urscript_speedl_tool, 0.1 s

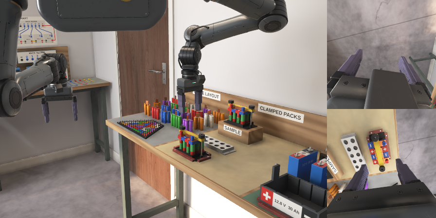R 99 326 1172, 0 100 0, -84 0 -55, 70. L -394 339 1114, 0 100 0, 98 0 18, 94. Base. Camera 523, -1 27 96, 100 2 0

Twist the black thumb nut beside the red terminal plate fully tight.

halt
